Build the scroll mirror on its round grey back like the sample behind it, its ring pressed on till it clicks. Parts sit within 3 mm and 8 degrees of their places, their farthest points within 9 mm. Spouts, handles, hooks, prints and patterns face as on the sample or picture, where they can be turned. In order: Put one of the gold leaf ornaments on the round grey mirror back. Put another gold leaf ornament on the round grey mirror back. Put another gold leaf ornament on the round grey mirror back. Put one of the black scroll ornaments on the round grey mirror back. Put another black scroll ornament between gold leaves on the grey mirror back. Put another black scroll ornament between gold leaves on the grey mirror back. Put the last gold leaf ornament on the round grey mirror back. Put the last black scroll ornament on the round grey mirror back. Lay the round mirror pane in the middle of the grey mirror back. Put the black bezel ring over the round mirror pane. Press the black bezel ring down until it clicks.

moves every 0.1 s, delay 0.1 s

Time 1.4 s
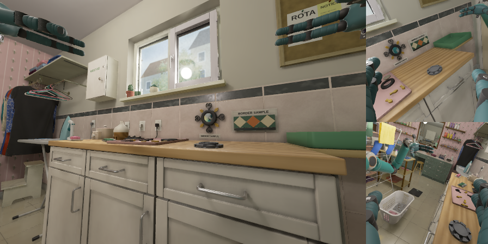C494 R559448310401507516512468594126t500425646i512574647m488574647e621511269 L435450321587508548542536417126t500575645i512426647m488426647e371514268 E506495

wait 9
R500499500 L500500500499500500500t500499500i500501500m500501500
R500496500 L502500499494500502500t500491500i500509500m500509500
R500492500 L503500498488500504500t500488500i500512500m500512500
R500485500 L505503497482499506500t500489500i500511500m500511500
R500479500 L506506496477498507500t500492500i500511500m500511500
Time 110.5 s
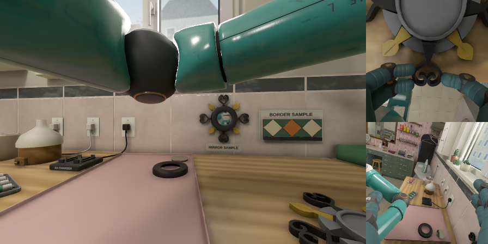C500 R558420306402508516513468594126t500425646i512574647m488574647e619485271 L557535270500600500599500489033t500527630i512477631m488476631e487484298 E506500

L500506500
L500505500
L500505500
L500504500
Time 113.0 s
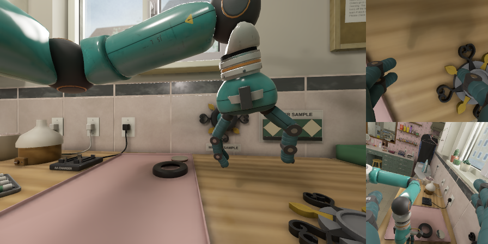C500 R558420306402508516513468594126t500425646i512574647m488574647e619485271 L528519318523594525588490454087t500553645i512449647m488449647e441476314 E506500

L469500553506511506500
L469501553504511508500
L469501553502510509500
L470502553499510510500
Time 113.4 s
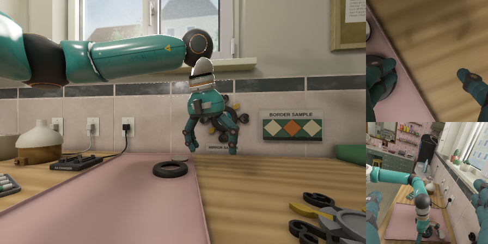C500 R558420306402508516513468594126t500425646i512574647m488574647e619485271 L514519342517595527580503441087t500553645i512449647m488449647e431474313 E506500

L470504553496510510500
L472506550495509509500
L474508545495507507500
L478511537496506505500
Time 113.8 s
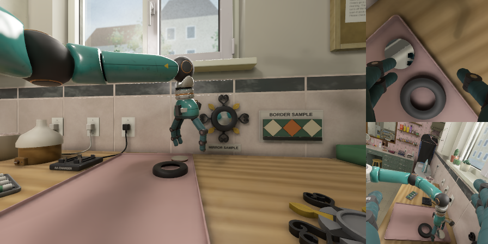C500 R558420306402508516513468594126t500425646i512574647m488574647e619485271 L501521364507598518571508430087t500553645i512449647m488449647e435473313 E506500

L483514529498505503500
L489516519499503502500
L495516509500502501500
L498510504
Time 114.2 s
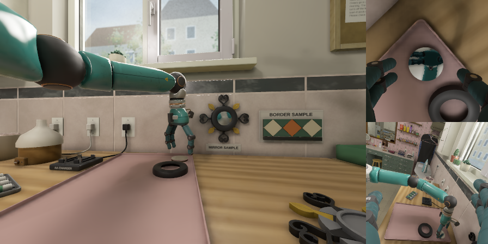C500 R558420306402508516513468594126t500425646i512574647m488574647e619485271 L496527373505599515567508426087t500553645i512449647m488449647e438475314 E506500

hold
hold
hold
L500502500497500502500t500495500i500505500m500505500
L501504501493500503500
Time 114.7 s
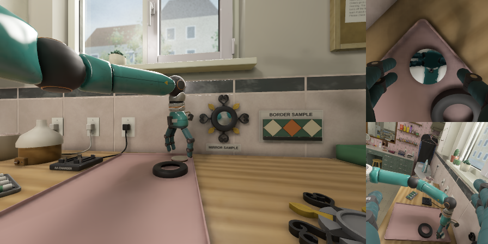C500 R558420306402508516513468594126t500425646i512574647m488574647e619485271 L496529373503599514567508426085t500552646i512450647m488450647e440476314 E506500

L503507501491500504500i500505500m500505500
L501510500492500504500t500498500i500504500m500504500
L501510499495500502500
L500508500t500498500
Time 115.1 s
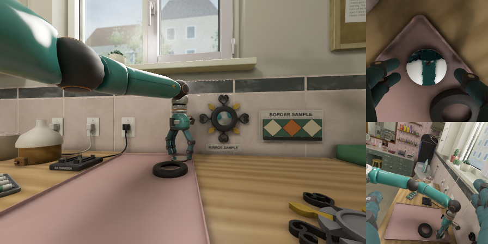C500 R558420306402508516513468594126t500425646i512574647m488574647e619485271 L496532373499600503567503425076t500548645i512455647m488455647e451476313 E506500

L499507500t500501500
L500505500t500498500i500504500m500504500
L500503500t500493500i500507500m500507500
Lt500491499i500508499m500508499
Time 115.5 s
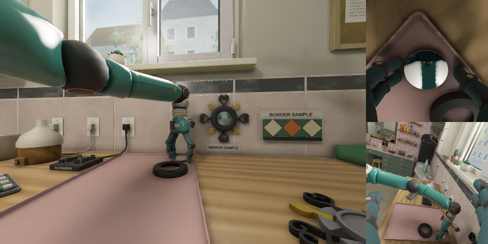C500 R558420306402508516513468594126t500425646i512574647m488574647e619485271 L496534373499600503567503425073t500547645i512457647m488456646e451477313 E506500

hold
Lt500496500i500501500m500502500
L500503501i500501497m500502497
L500506501t500495500i500503497m500504497
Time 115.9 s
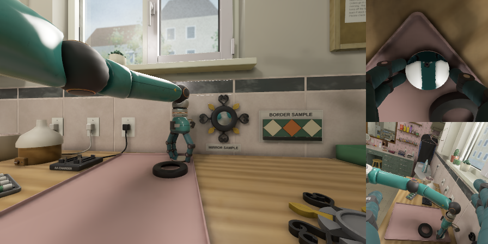C500 R558420306402508516513468594126t500425646i512574647m488574647e619485271 L496534373499600502567503425062t500541645i512463646m488462646e451477313 E506500

L500510501i500503497
Lt500495500i500502498m500502498
L499510501i500502498m500502498
Lt500495500
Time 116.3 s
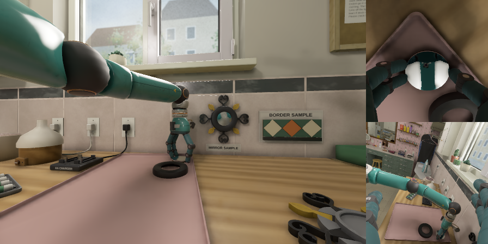C500 R558420306402508516513468594126t500425646i512574647m488574647e619485271 L497534373500600502566501425058t500540644i512465642m488464642e451478313 E506500

hold
Li500502499m500502499
hold
Lt500497500i500501499
Lt500499500i500499500m500500499
hold
L499508501t500498500i500499500
L499502501i500500499
